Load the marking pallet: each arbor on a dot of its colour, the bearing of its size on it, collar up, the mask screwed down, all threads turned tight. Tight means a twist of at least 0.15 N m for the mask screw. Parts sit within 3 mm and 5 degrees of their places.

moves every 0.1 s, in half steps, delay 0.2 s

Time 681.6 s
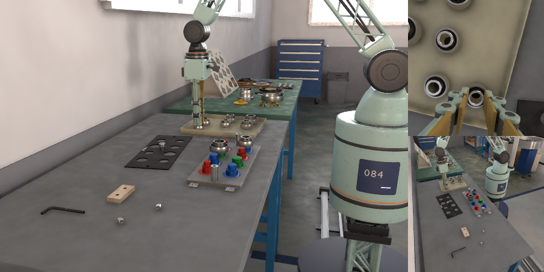C516 R491594619500600500478500402028e556413599

R514434464
R523430435
R531442413
R534460402
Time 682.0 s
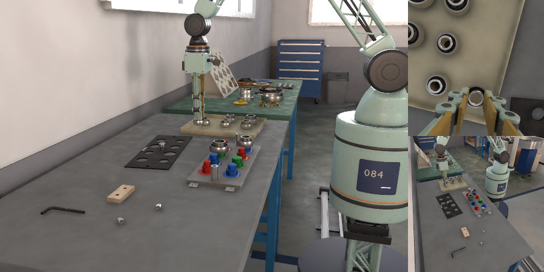C516 R492586616500600500478500403028e562408596

R536478395
R538486391
R539496392
R539500392
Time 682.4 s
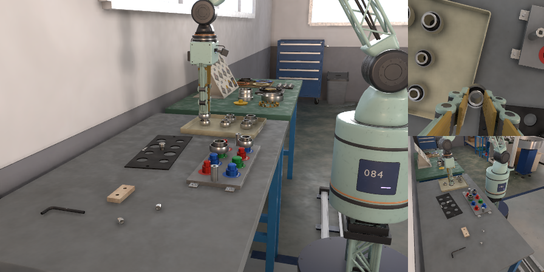C516 R499577596499600502478502403028e572400583

R538504391
R538510391
R536516398
R533520406
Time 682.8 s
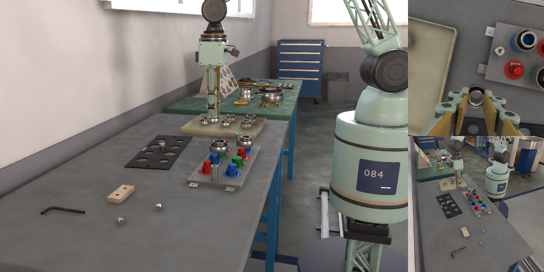C516 R506576574499600502478502403028e577396571

R527520427
R519520452
R509514477
hold
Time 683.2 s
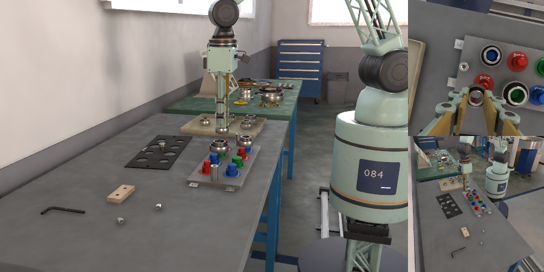C516 R513580555499600502478502403028e577396561

hold
hold
R500508500
R500518500
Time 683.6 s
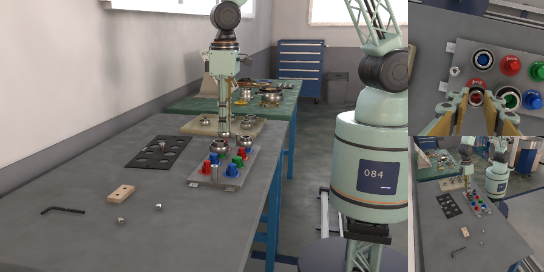C516 R514582552500600500478500402028e576397560

R500524500
R500522500
R500516500
R500510500
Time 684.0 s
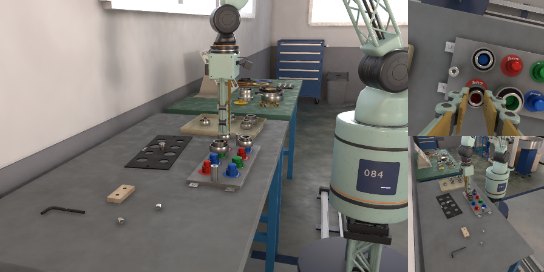C516 R514585552500600500478500402028e573399560

hold
hold
hold
R500500500500500500521
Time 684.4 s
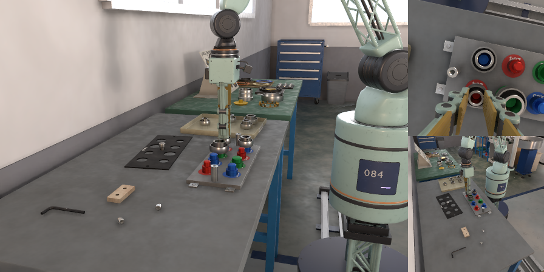C516 R514587552500600500478500402028e571400559

hold
R500500500
hold
hold
hold
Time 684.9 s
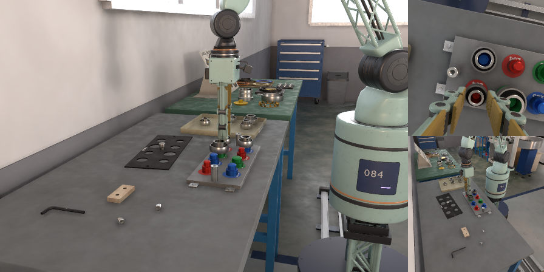C516 R514587552500600500478500402048e571400559

R500498500
R501480504
R505462512
R514454538
R523460567
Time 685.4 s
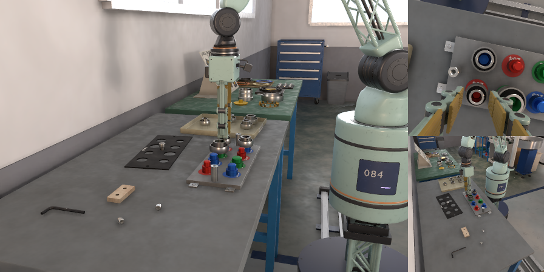C516 R514585552500600500478500402049e572399560

R532472589
R535484596
R535498599
R536504601
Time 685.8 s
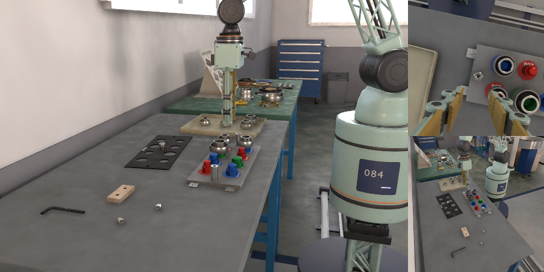C516 R519577566499600499478499402049e582394567

R535508599
R535510599
R529514601
R526518601
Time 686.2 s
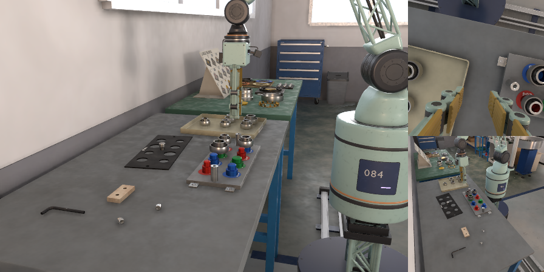C516 R527578587499600498478498403049e586392578

R524520601
R527522598
R531524592
R536526582
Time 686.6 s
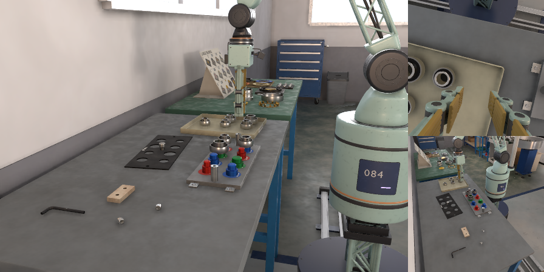C516 R532581607499600498478498402049e587393590

R532526559
R526522536
R515514514
hold
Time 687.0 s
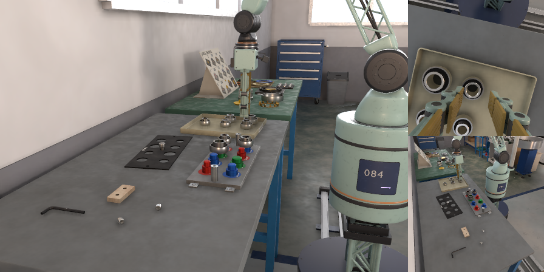C516 R539587623499600498478498403049e585396602

hold
R500500500
R500502500
R499512498
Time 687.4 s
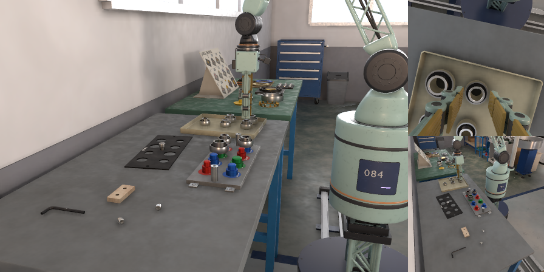C516 R540588623500600500478500402049e585396602

R500524497
R499528498
R500524500
R500514500
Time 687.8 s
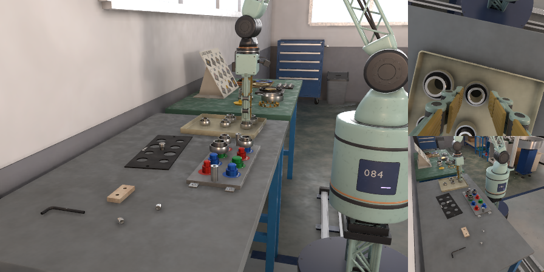C516 R540591623500600500478500402049e582397603

hold
hold
hold
R500500500500500500460
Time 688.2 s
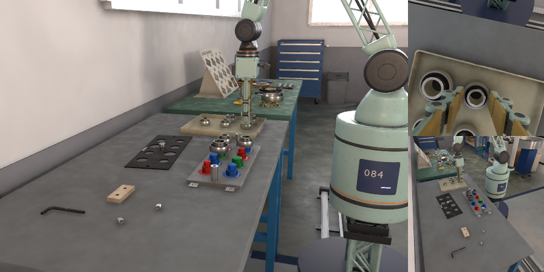C516 R540593623500600500478500402049e579399604

R500500500500500500460
R500500500500500500460
hold
R500500500500500500460
hold
R499498498
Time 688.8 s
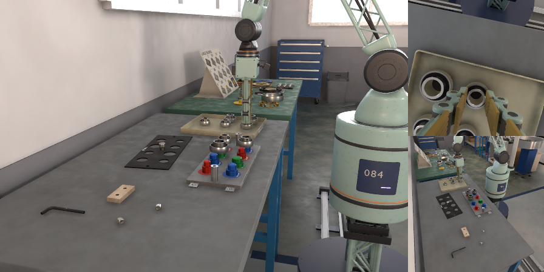C516 R540593623500600500478500402033e579399604

R495482494
R487464482
R475452456
R466452429
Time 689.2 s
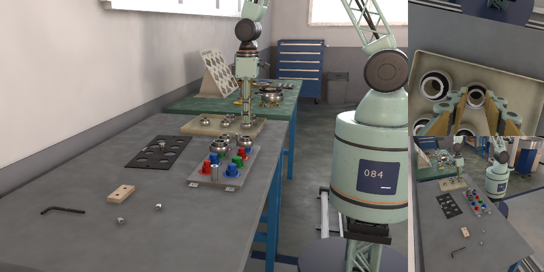C516 R540592622500600500478500402033e580398603

R464456412
R468462404
R474468399
R478470395
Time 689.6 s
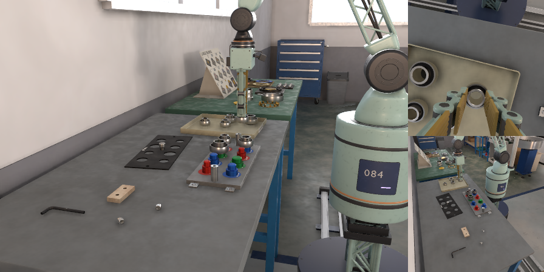C516 R534582610501600502478502403033e585394591

R475474395
R471476396
R468480398
R467482397
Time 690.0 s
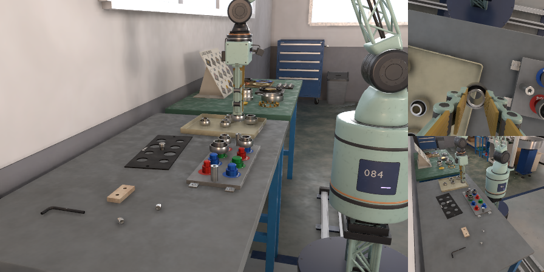C516 R528576589500600503478503403033e589391578

R465486398
R465488398
R465490395
R465492395
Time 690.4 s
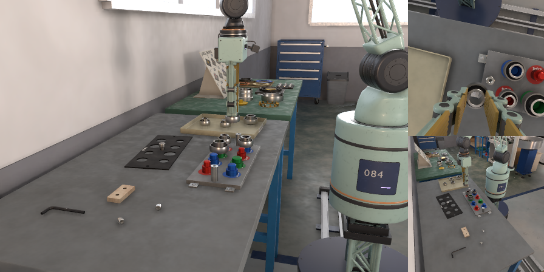C516 R521572568500600503478503403033e588391568

R464496397
R464500397
R464508397
R465516398
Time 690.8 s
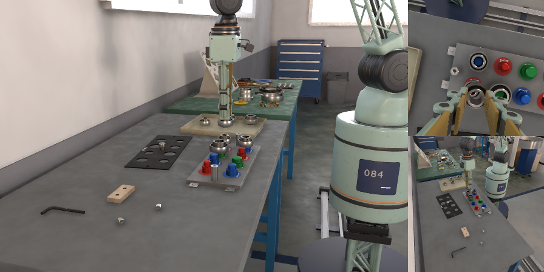C516 R514570546501600502478503403033e585393558

R469530405
R472544418
R481548448
R491542474
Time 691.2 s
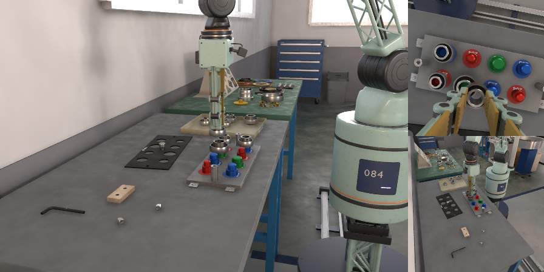C516 R507573526501600502478502403033e578398546

R498524494
hold
R501500502
hold
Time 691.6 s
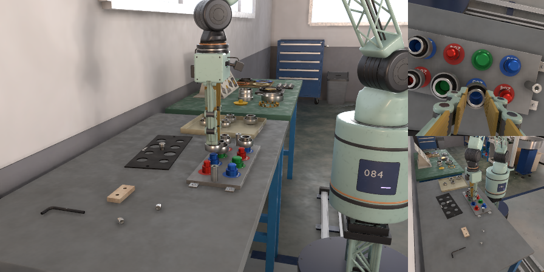C516 R504582518500600501478501402033e571403541

hold
hold
R500508500
R500516500
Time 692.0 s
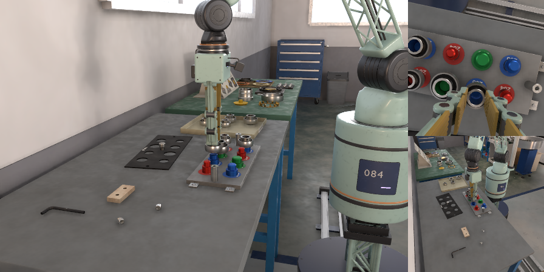C516 R504582518500600500478500402033e571402542

R498522501
R500520500
R500516500
R500510500
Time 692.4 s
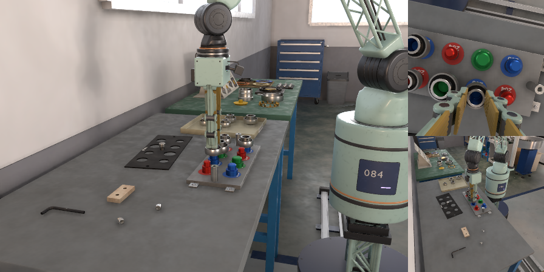C516 R504585518500600500478500402033e569404541

R500504500
hold
hold
R500500500500500500511
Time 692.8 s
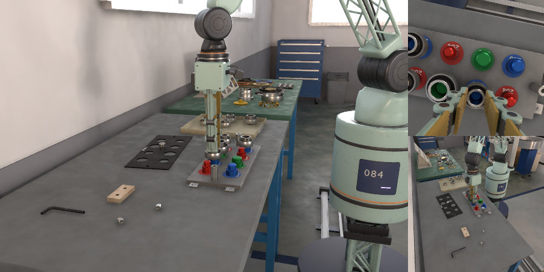C516 R504587518500600500478500402033e567405540

hold
hold
hold
R500490503
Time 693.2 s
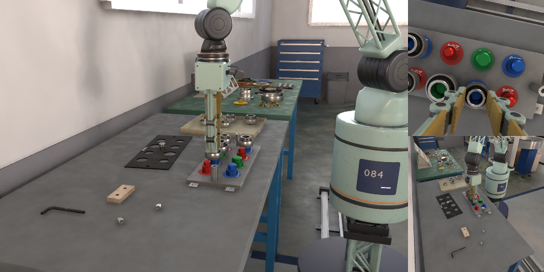C516 R504587518500600500478500402044e567405540

R501468510
R504454536
R509456574
R512470603
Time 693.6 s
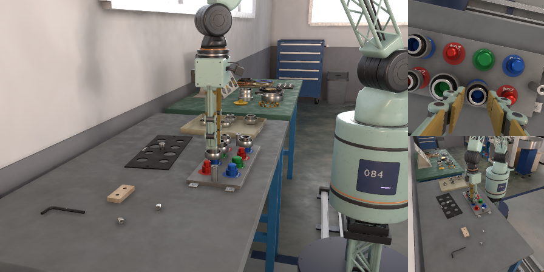C516 R504583520500600500478500402044e569404541

R514482612
R515490616
R514496617
R515500616
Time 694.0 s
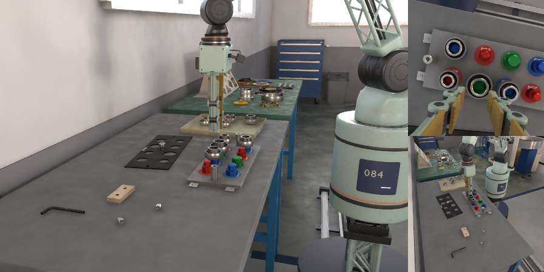C516 R507577540500600499478498402044e575398553

R517506618
R515506619
R514508617
R515510616
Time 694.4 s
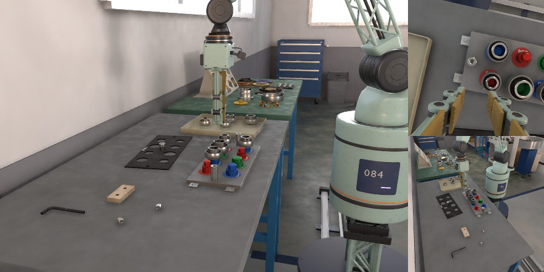C516 R510577564500600498478498403044e578396566

R517512618
R517514618
R514516617
R514516617
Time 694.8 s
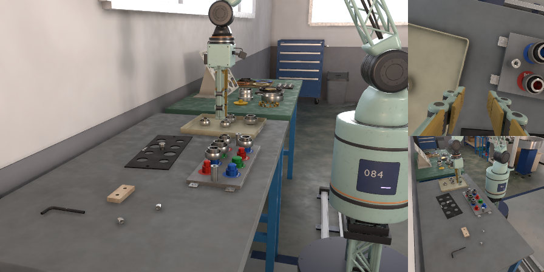C516 R513579588500600498478498403044e578396579

R514518617
R514520615
R514524612
R513524595
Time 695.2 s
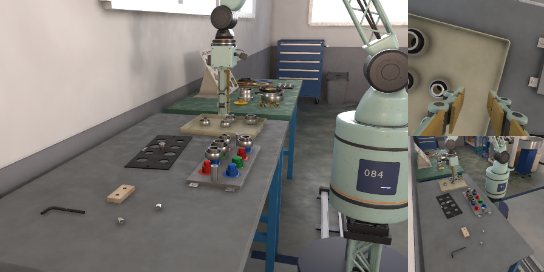C516 R516583612500600498478498403044e577398593

R509524569
R505518540
R503508519
hold
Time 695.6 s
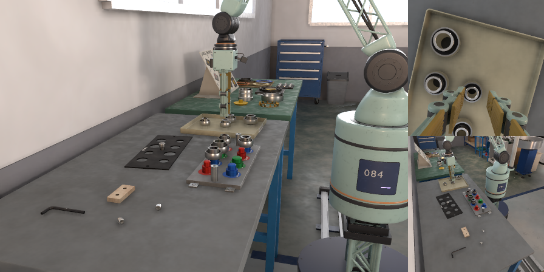C516 R519587629500600498478498403044e575402605

hold
hold
R499514498
R499528496
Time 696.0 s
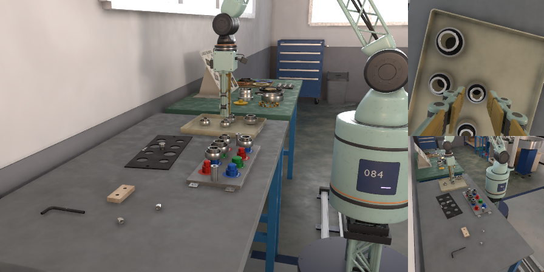C516 R519588631500600500478500402044e574402606

R500534497
R502526499
R500514500
R500506500
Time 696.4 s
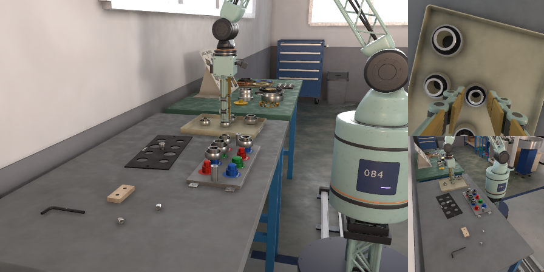C516 R519593630500600500478500402044e571404607

hold
hold
R500500500500500500460
R500500500500500500460
R500500500500500500460
